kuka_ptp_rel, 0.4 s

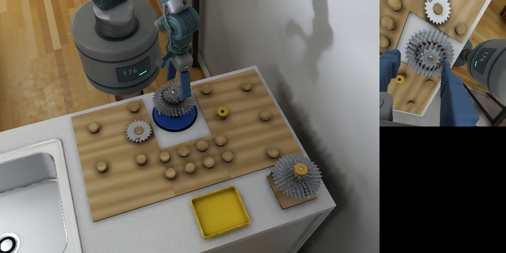R joints -11 14 124 -8 50 -76, 414 48 163, -11 -13 -99, -99 -4 11, 82. Torso joints 261. Base. Camera 1186 -298 1160, -48 26 -84, 47 88 0

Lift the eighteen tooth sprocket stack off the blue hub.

PTP_REL {A1 1.12, A2 1.00, A3 2.04, A4 -0.90, A5 -2.58, A6 -0.22}
